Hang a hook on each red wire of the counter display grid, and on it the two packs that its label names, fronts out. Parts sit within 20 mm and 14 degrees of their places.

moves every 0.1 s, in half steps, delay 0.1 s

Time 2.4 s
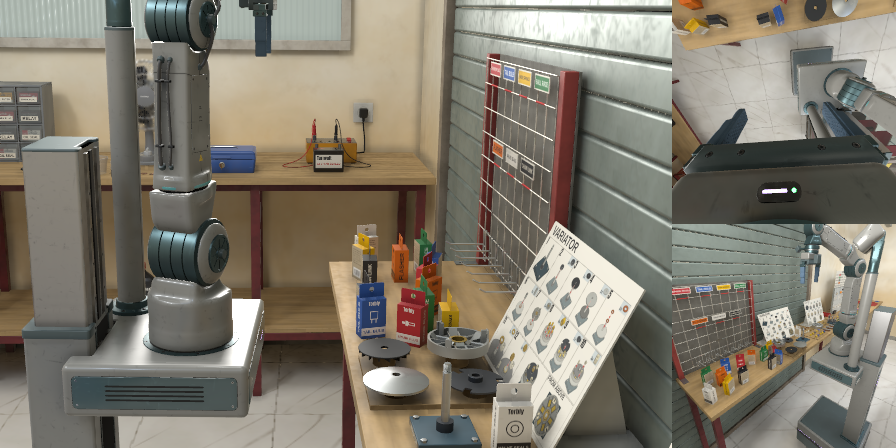C514 R466526680500600500501500400110e439508607

hold
B500500503
B500500509
B500500519
B500500530
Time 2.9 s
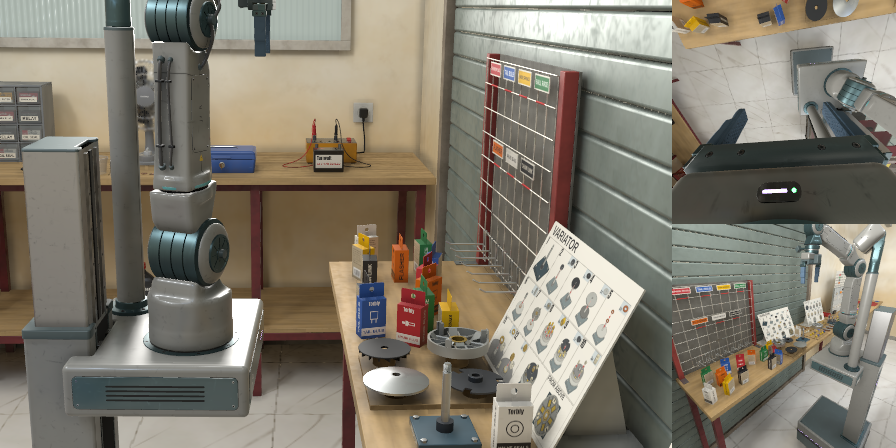C514 R465526681500600500503500400110e439508608

B500500540
B500500548
R498500499 B500500555
B500500562
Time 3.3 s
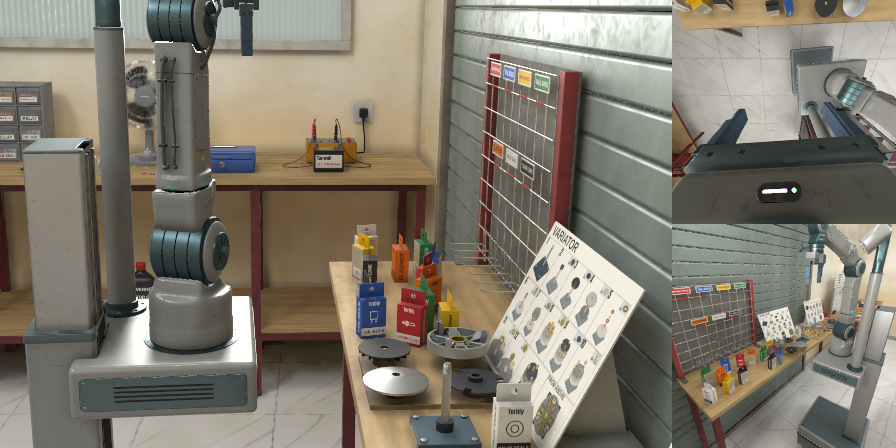C514 R454526686500600500516500401110e439508610

B500500568
B500500574
B500500578
B500500582
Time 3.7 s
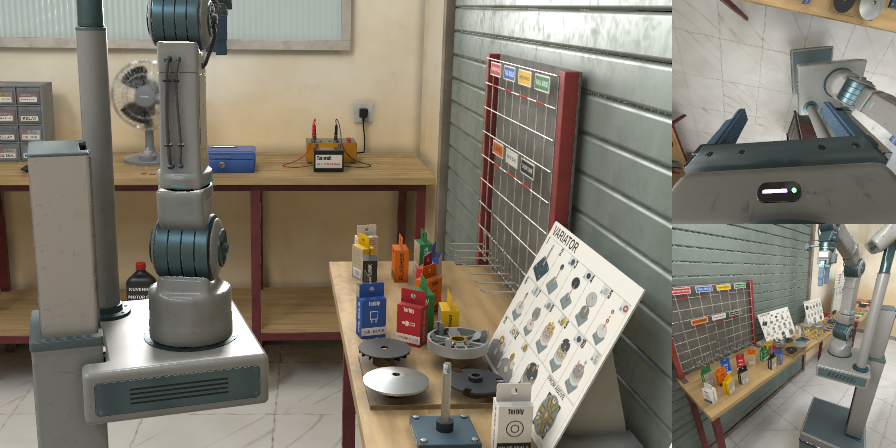C514 R437526690500600500537500407110e438508612

B500500584
R498500499 B500500586
B500500585
B500500584
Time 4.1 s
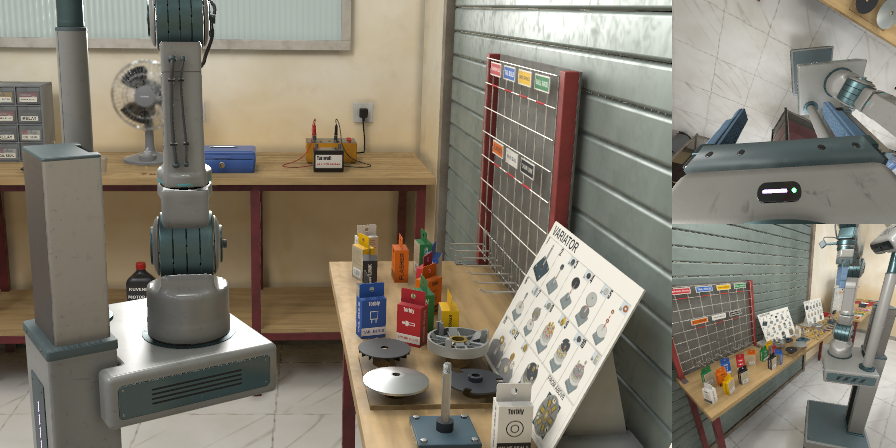C514 R416526691500600500558500419110e436508616

B500500581
B500500578
B500500573
B500500567
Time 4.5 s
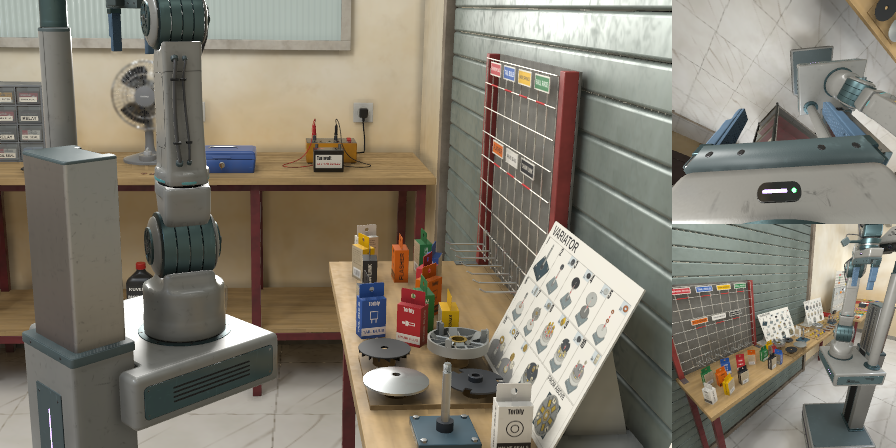C514 R397526687500600500575500434110e434508618

R502500501 B500500560
B500500552
B500500544
B500500536
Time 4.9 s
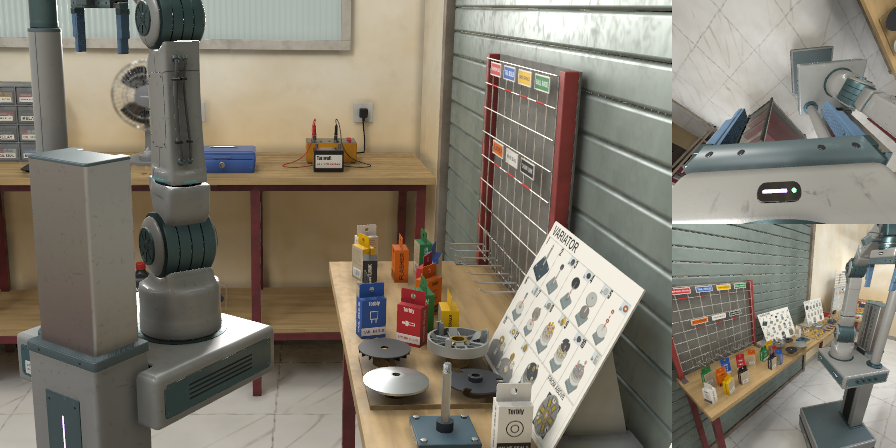C514 R385526681500600500585500447110e432508619

B500500527
B500500517
R502498501 B500500507
B505500505
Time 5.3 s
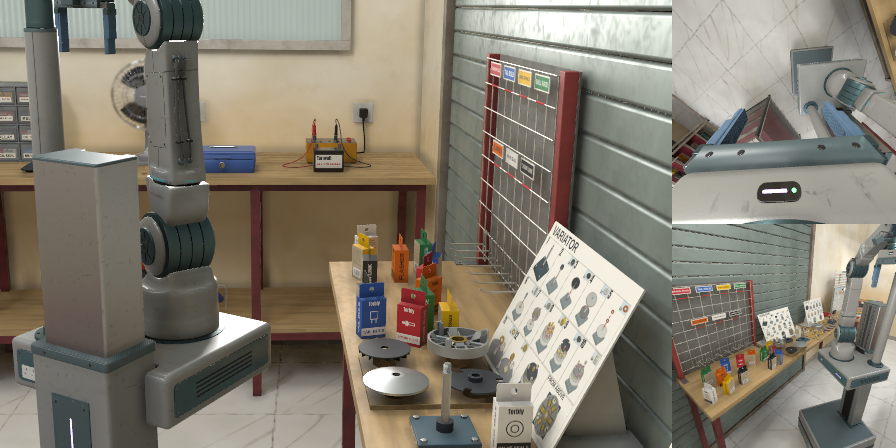C514 R381526679500600500588500452110e432508620

R502500501 B514500510
B525500520
B536501530
B546502538
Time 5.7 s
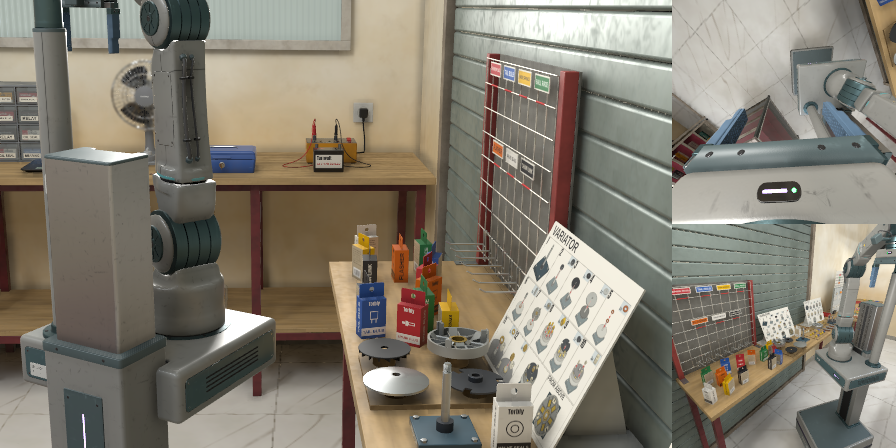C514 R382526685500600500590500456110e435508629

R499500502 B554502544
B560503547
B565503551
B568503554
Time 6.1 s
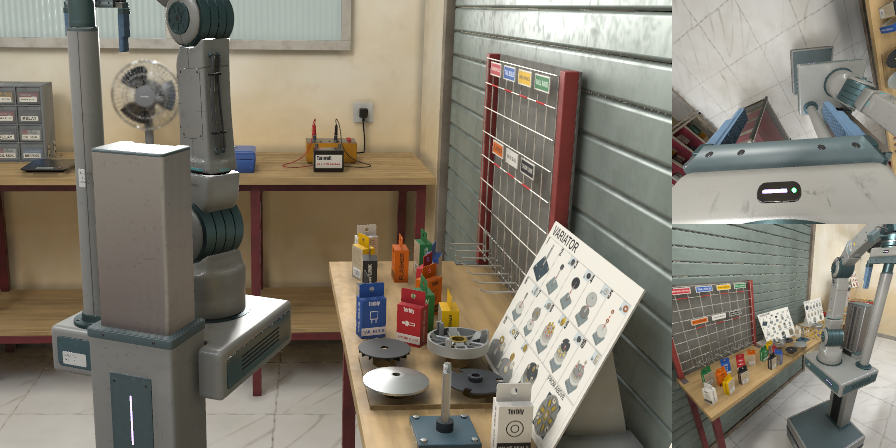C514 R381526700500600500595500470110e442508652

B569503554
B568504555
B565504554
B560503548
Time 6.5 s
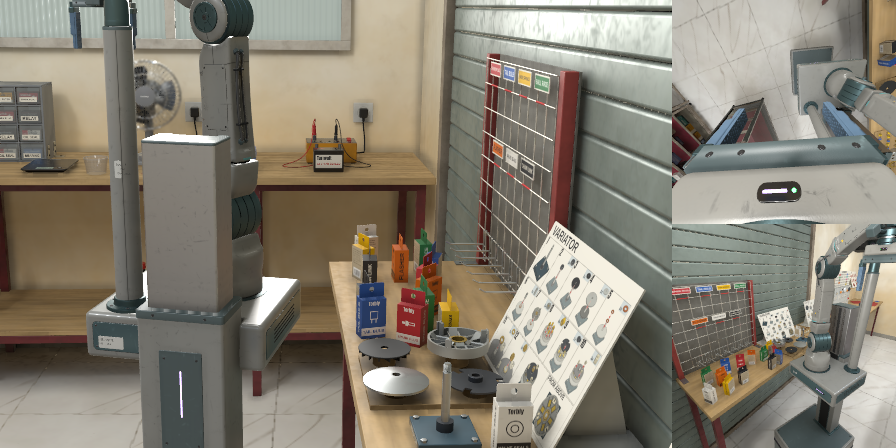C514 R379526719500600500599500485110e447508681

B555503542
B547502536
B538502530
B528501520
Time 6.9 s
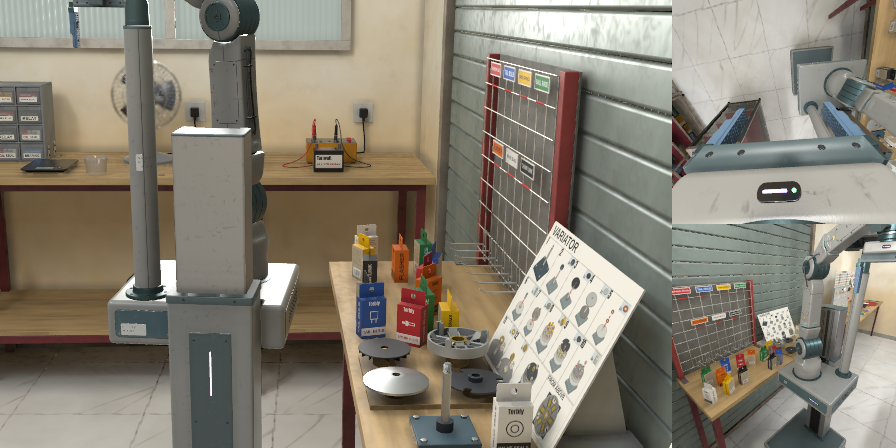C514 R375526732500600500600500497110e447508701

B517501513
B507501504
R501500498
hold
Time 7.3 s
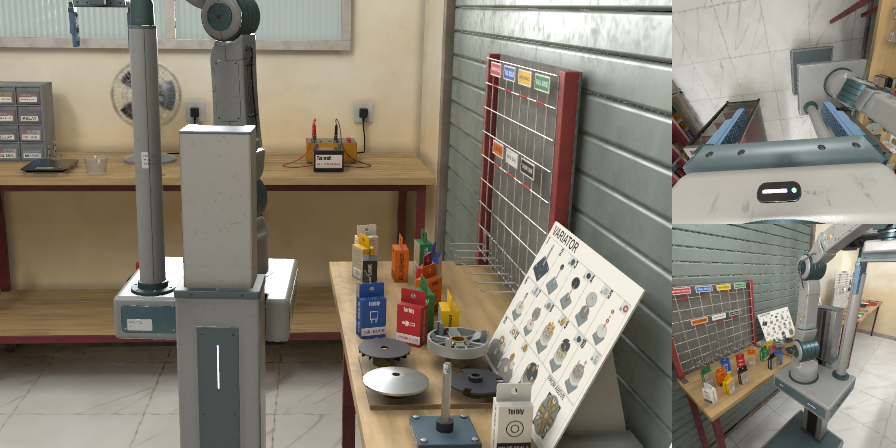C514 R374526734500600500600500499110e447508706

hold
hold
hold
R504502501500500500460 B500500500
R520510505500500500460
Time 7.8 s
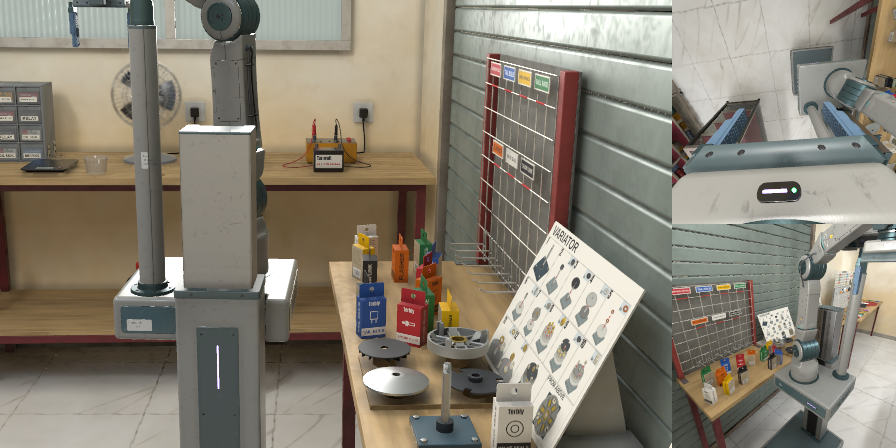C514 R374526734500600500600500499110e447508706

R540522512500500500460
R564534518
R581542524
R591548525501502498460
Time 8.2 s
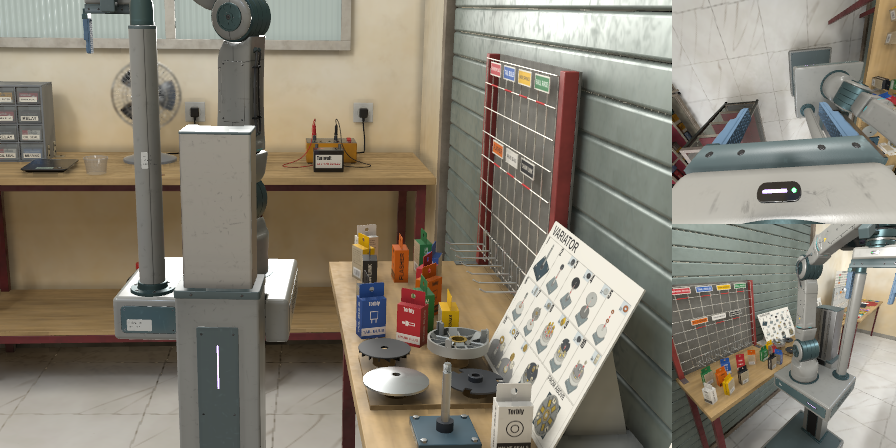C514 R384532737500600500600500499071e458509701

R597550526501502498460
R596550527499502497500e570518469
R596550527499504497500e564520474
R596550527499504496500e561522472
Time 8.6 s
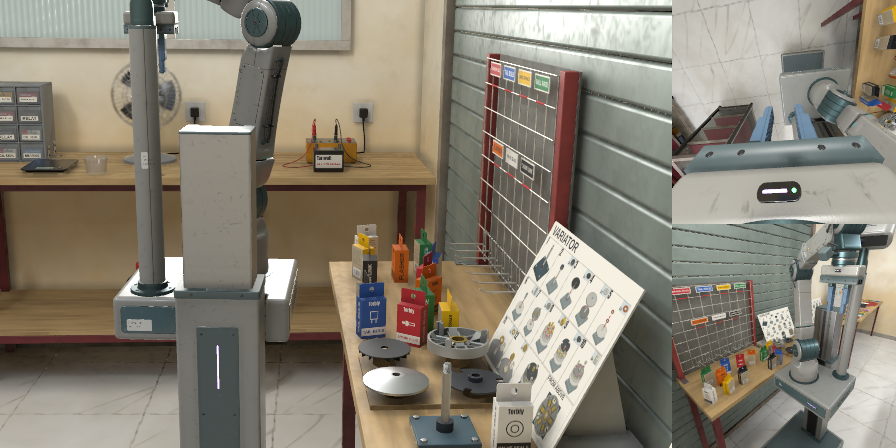C514 R404542743501600499600499498030e473513694

R596550527499504496500e554522472
R598548528499504496500
R598548528500506494500
R598548528501508492500
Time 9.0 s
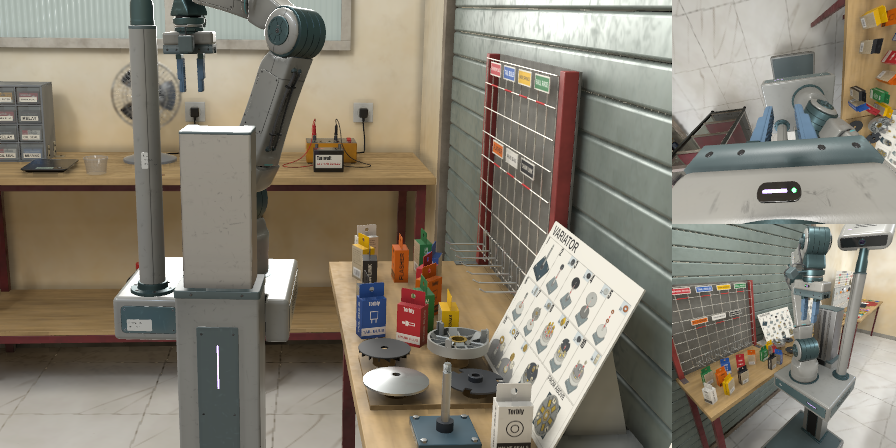C514 R425553749504600499600496494030e483517688

R598546528499510491500e531518479
R600546529498514489500e525516483
R602544529498516487500e516512484
R602542529500518483500e505506485
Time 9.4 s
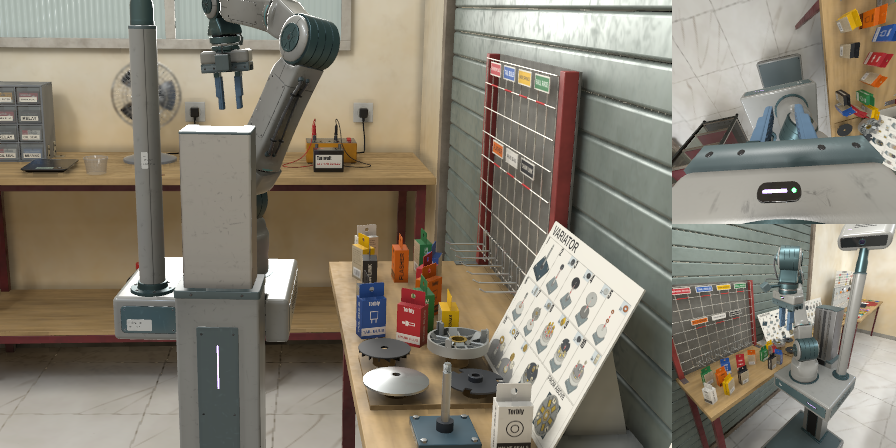C514 R446564754510599497598489486030e489521684

R604540530501522479500e495500490
R606538531502524477500e487494493
R606536531502524477500e481490500
R606536531502526475500e476488507
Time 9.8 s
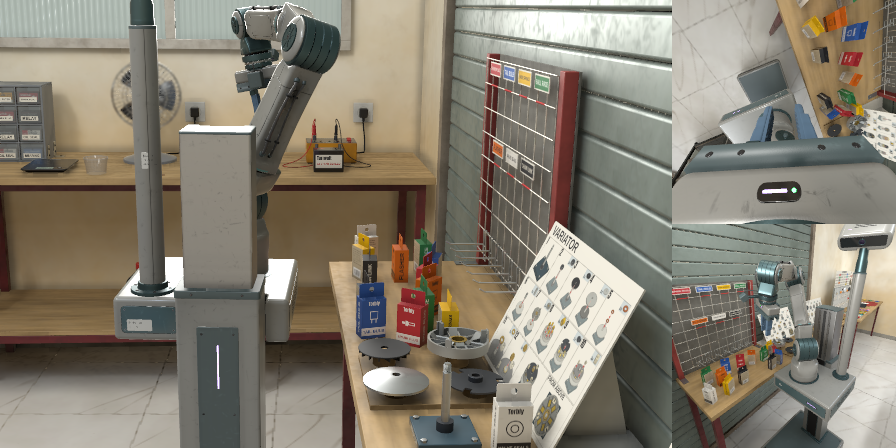C514 R468572760523597494593476471030e487520683

R605536533505526474500e472486513
R605536533507528475500e469482517
R606534531509528475500e464478523
R607534533512528477500e462478531
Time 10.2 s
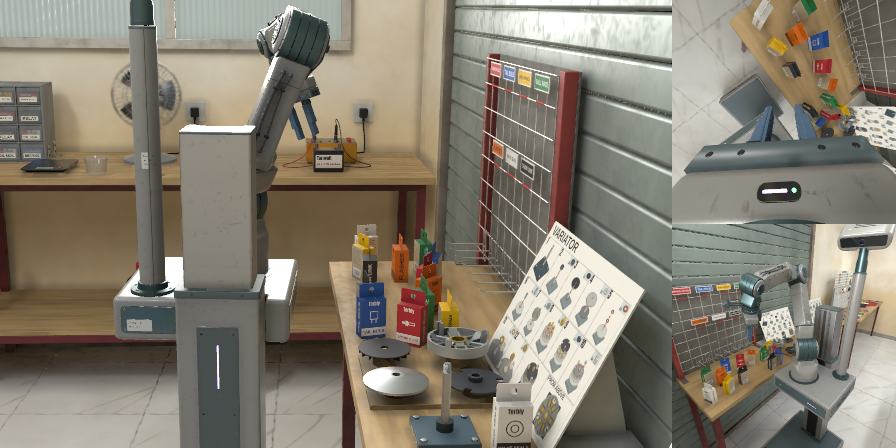C514 R490580767538592490580463453030e481517686

R606534535514528477500e461478539
R604534535517528481500e457478551
R600534535519526483500e452478557
R581526528517522487500e457482555
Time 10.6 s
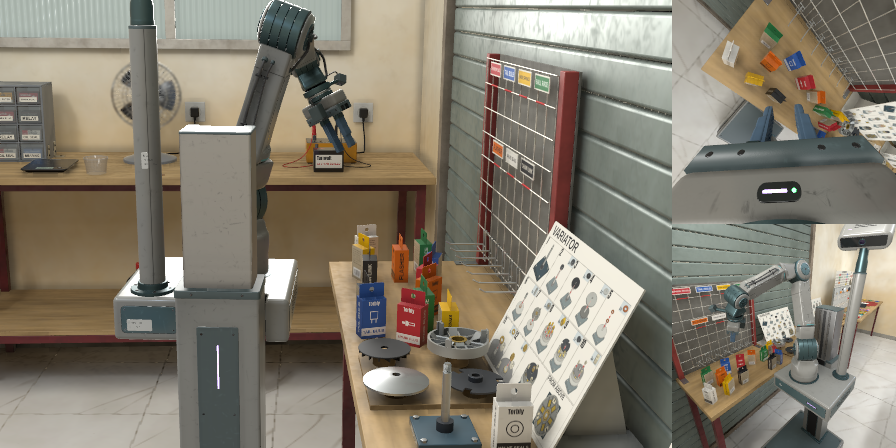C514 R513588773548587490563458435030e472512697

R562518524516518491500
R550516520513514492500e452488553
R550514520513514494500e466494549
R556514522517516495500e527506524
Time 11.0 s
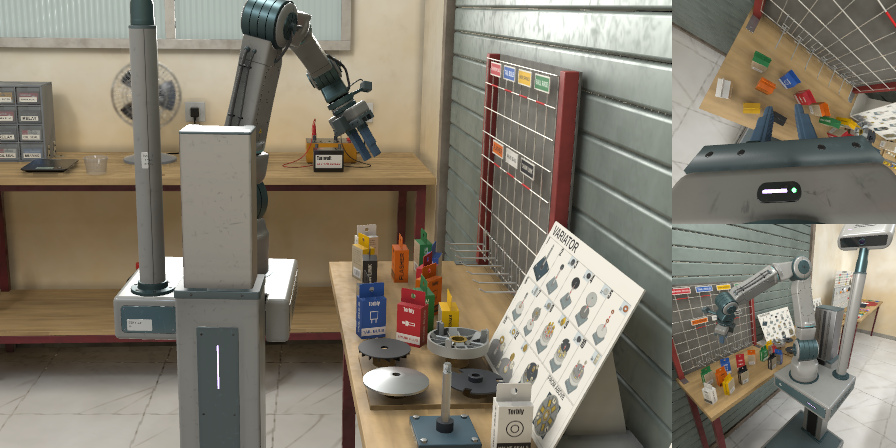C514 R526593777552585492551461424030e464510707

R566522523520520497500e584520502
R577530523522522497500
R583536529524524498500
R591540532526528499500
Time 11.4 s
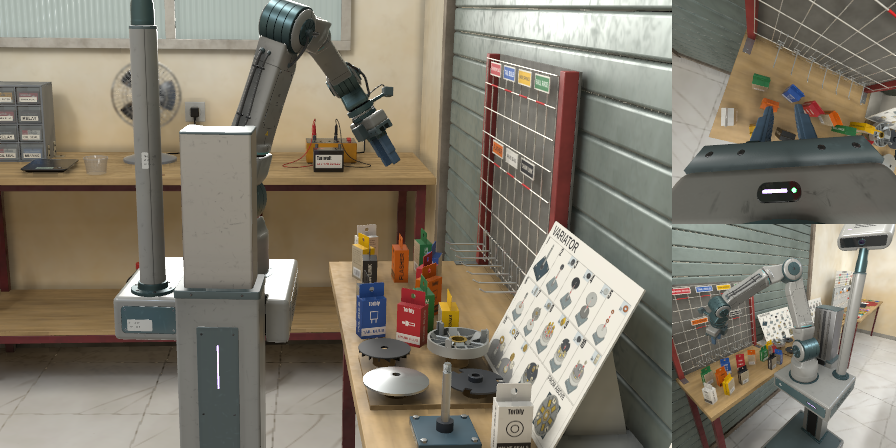C514 R540598782553585496538472412030e482515709

R599546533527530501500
R598550530527530503500
R589560525524524504500
R582570520518520502500
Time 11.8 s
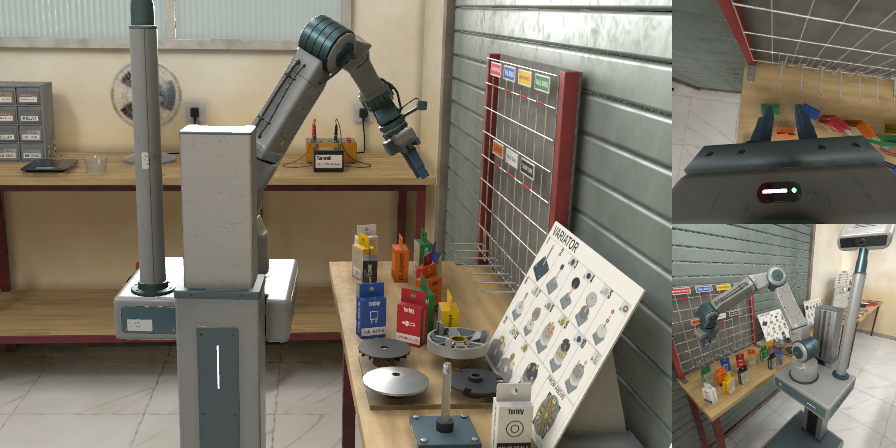C514 R560609788551586501519490402030e502526713

R574580518515514501500
R567584515510510501500
R558582510508506501500
R549576506
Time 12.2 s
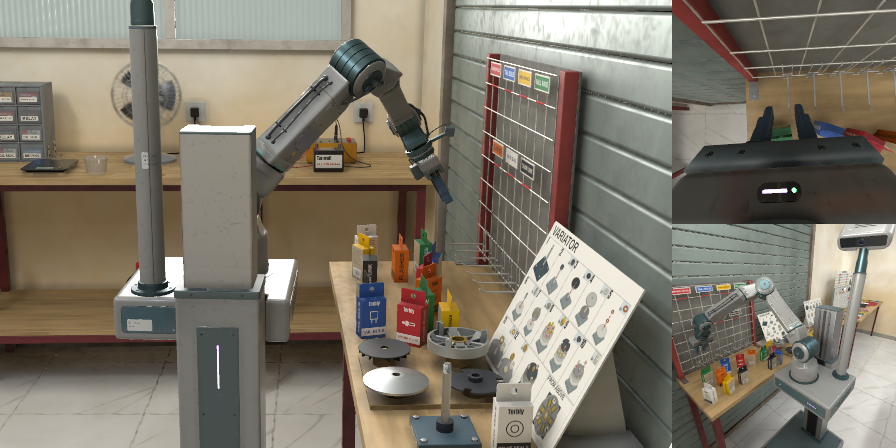C514 R575626792550587503509498400030e516539717

R535560504e544552501
R521540501502502501500e534540495
R511520500
R504504501
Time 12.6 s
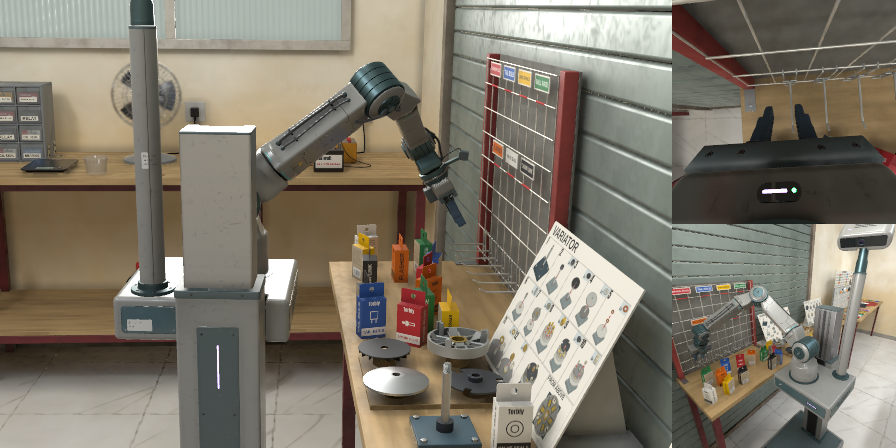C514 R582638792549587504508500400030e523547718

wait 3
R500500500
hold
hold
R505518493
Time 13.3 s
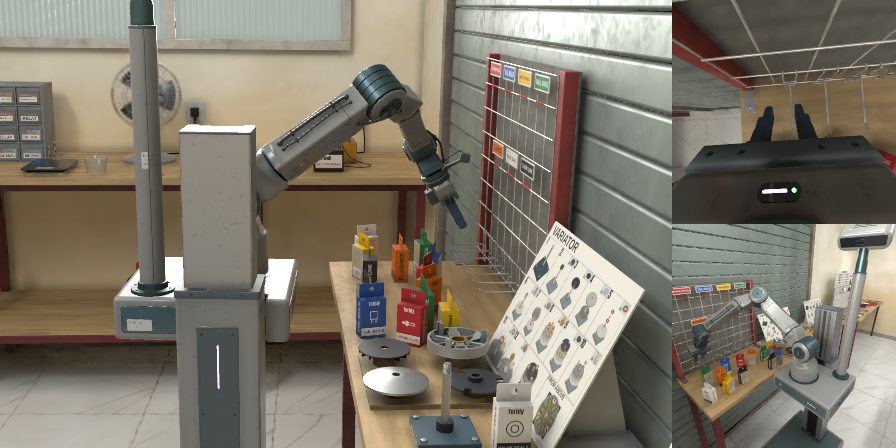C514 R582638792550587504508500400030e523547718

R510536489498500499500
R515552486e529540491
R517556489499498497500e532546488
R512550491e525538496
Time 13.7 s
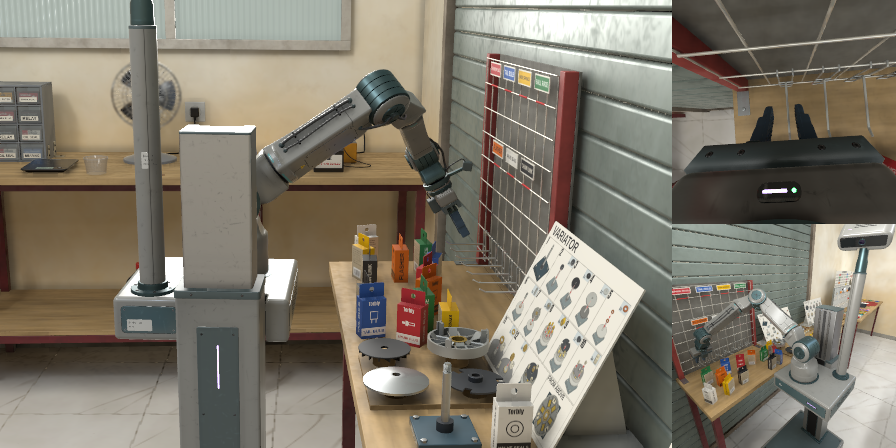C514 R584646790550587504508499400030e528554716

R508538496
R502520501
hold
hold
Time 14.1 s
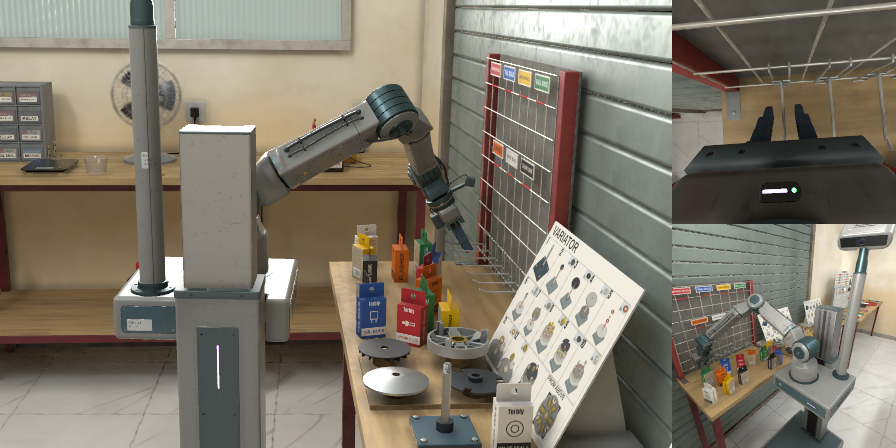C514 R586653789551586504509499400030e530557717

R500498500500500500470
R500500500
hold
hold
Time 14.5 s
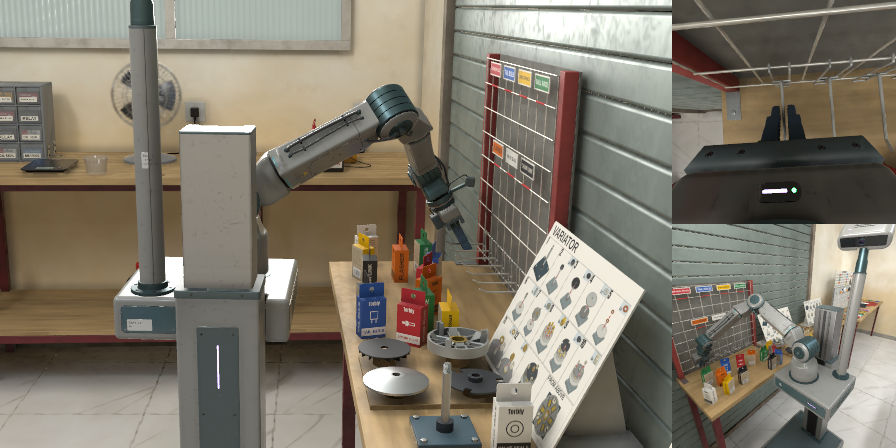C514 R586653789551586504509499400003e530557717

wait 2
R500492500
R500484500
R498476499
R496472499
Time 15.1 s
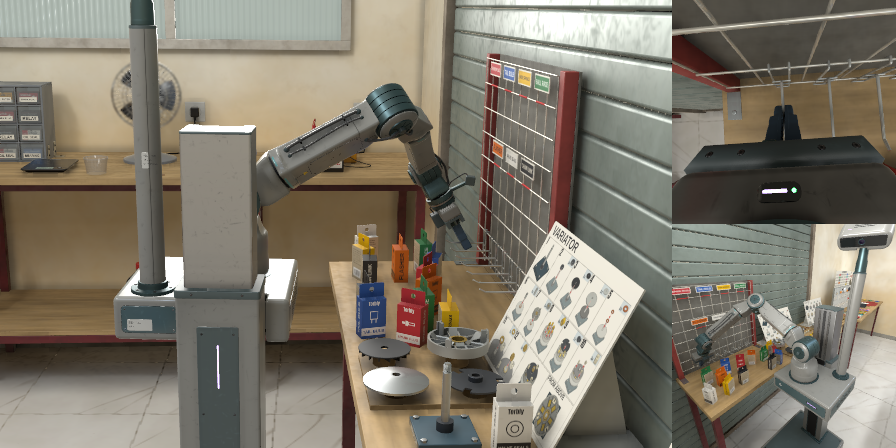C514 R586651789551586504509499400003e529556716

R486472497
R475472498
R475458500
R479438499
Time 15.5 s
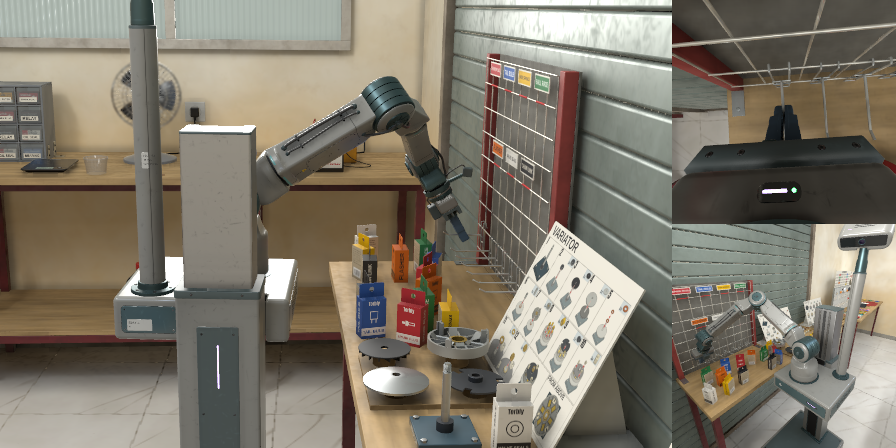C514 R582645789551586504509499400003e526550714

R484416498
R488400498499500502500
R491392501
R494392500499500502500
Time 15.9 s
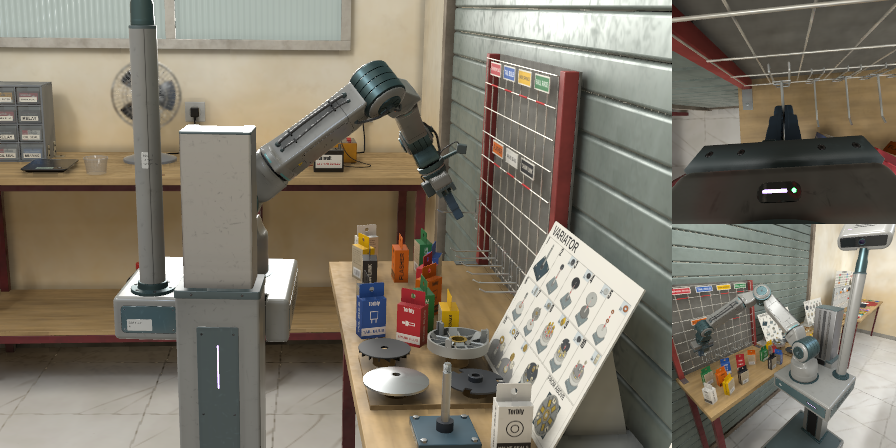C514 R579626789550586504509499400003e519541711

R496390501499500502500
R498390499499502504500
R498390499
R500392500501500503500
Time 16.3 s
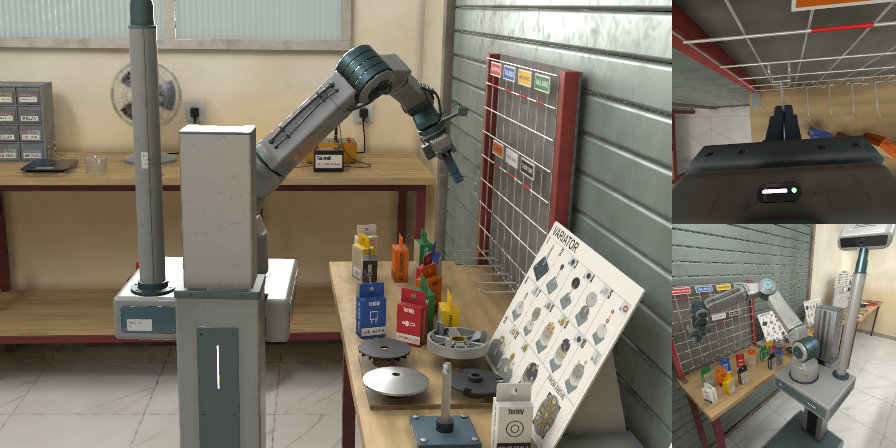C514 R578603789548587503508499400003e513535709

R502390501501500503500
R502392501499500504500
R503392503
R504394501
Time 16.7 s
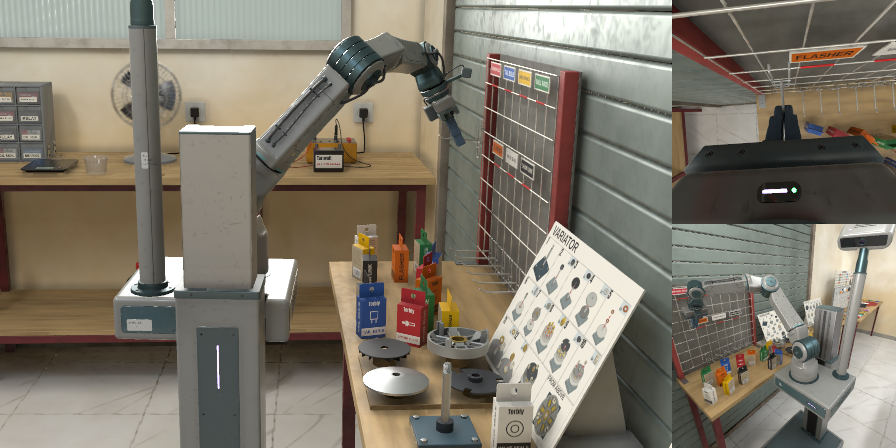C514 R579580789546589503508499400003e509531711

R506398500500500500500
R509410499
R508434501500500500500
R506458500
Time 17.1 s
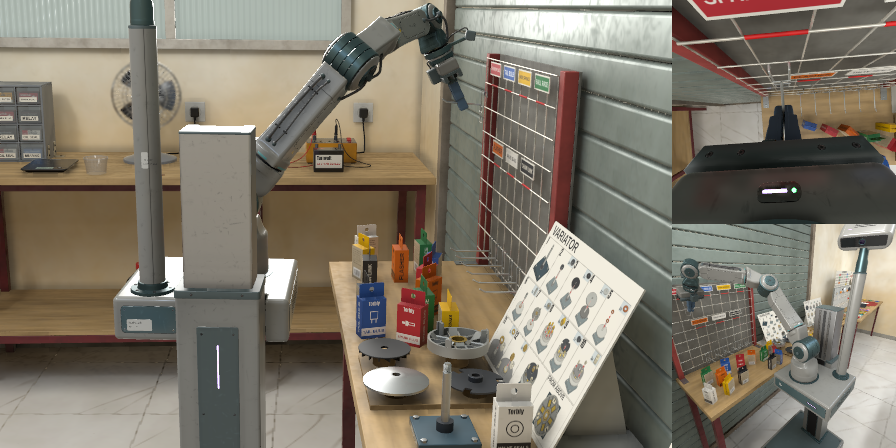C514 R580559789546589503508499400003e508531716

R504478499
R502490501
hold
R500500500
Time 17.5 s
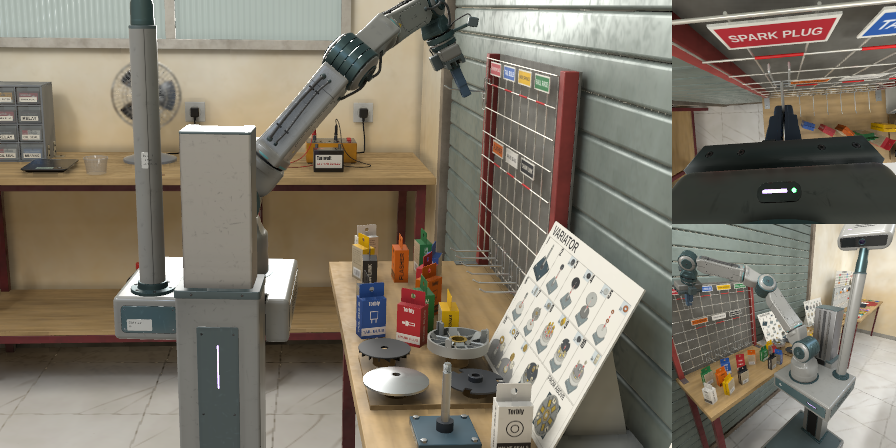C514 R581555789546589503508499400003e508531718

hold
hold
R510500501
R520500503501500498500
R524500504
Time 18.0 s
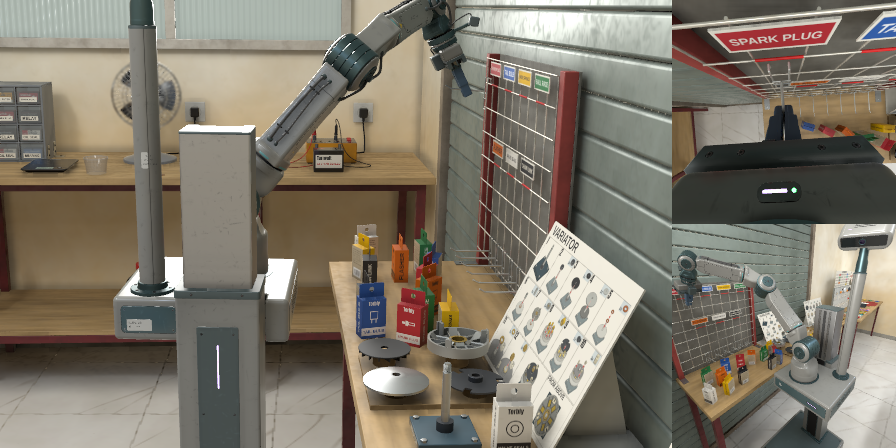C514 R583555789546589503508499400003e509532719

R518502502
R510506501501500498500
R504514499
R503516499499500496500
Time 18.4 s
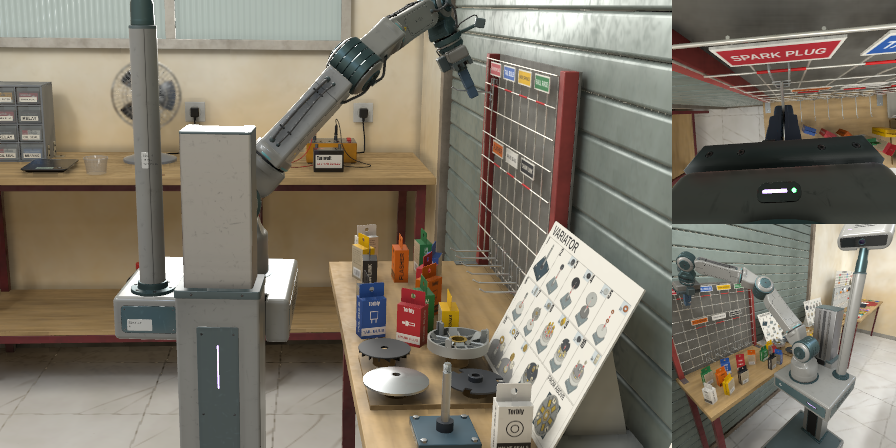C514 R586557790547588503508499400003e510533720

R503516499500500494500
R502514501500500494500
R502512501502500494500
hold
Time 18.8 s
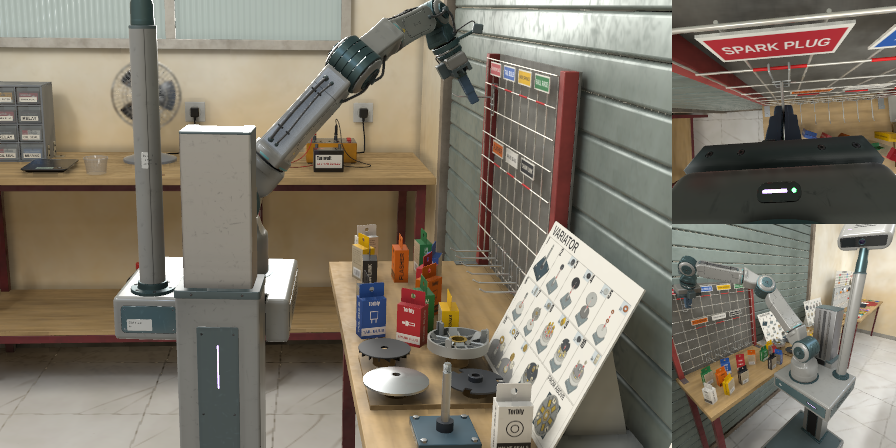C514 R586560790551586503508499400003e509532717

hold
hold
R500502500500500500527
hold
hold
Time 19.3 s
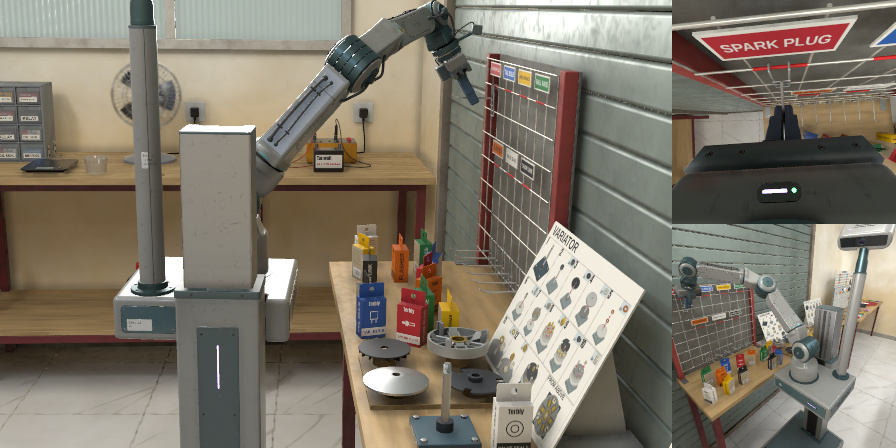C514 R586560790551586504508500400020e509532717

hold
hold
hold
R487496500
R473492497
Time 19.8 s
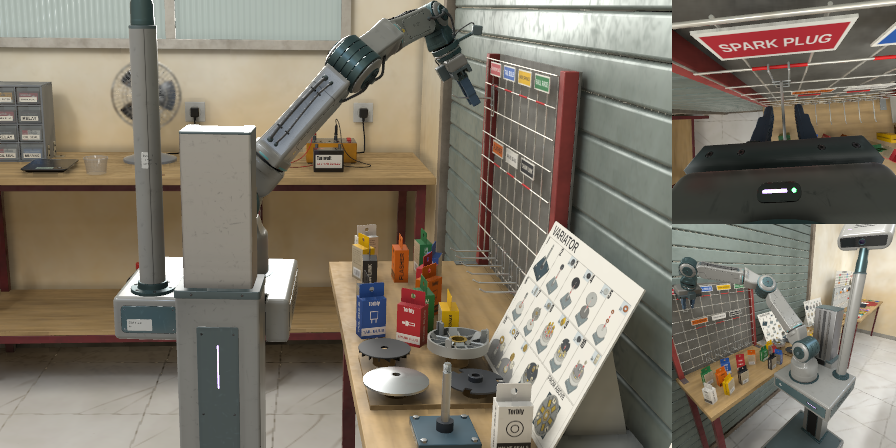C514 R586560790551586504508499400030e509532716

R458496494
R453508488
R456534480
R459558473
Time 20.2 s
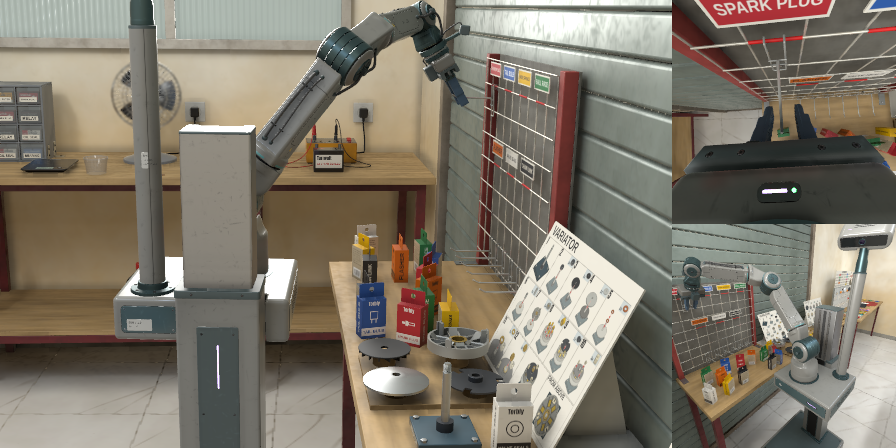C514 R576562787552586504508500400030e503527710

R466578465
R476588460
R487594457499500502500
R494596458
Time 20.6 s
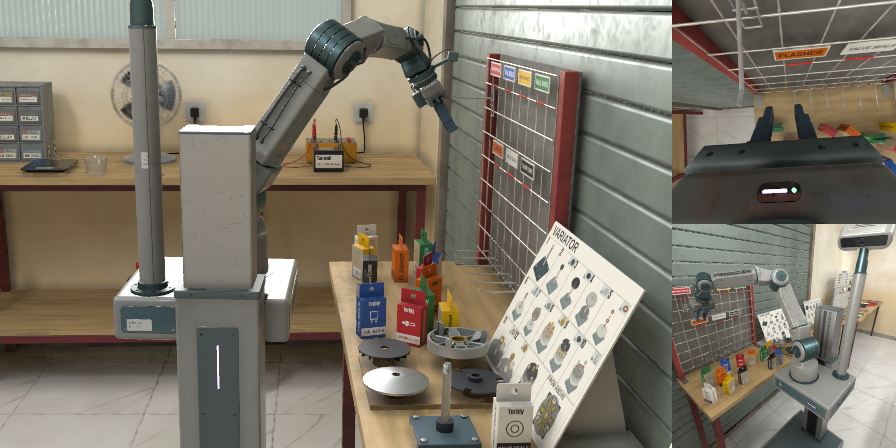C514 R571580779551586504508499400030e499524700

R500596458
R506594458
R515594457
R521594459
